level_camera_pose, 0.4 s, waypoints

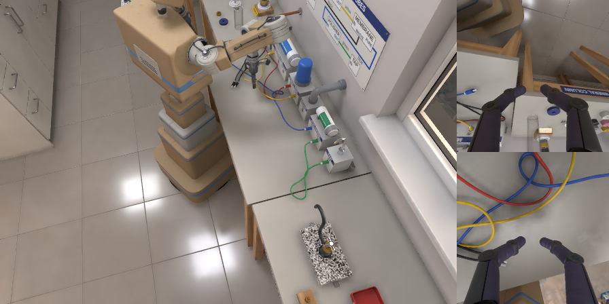R 58 1236 1174, 3 99 -15, 4 -15 -99, 23, tips 0 -20 146, 0 19 146. L -280 1203 1581, 26 95 19, -48 -4 88, 24, tips 0 21 146, 0 -19 146. Base. Camera 1328, -5 85 52, 100 6 0
R514809543503599485504485401023t500500500i500500500 L430801645526595519452496588024t500500500i500500500 B500500500

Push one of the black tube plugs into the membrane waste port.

R501812554499599489557492418024 L430801645526595518453496588024 B500501500
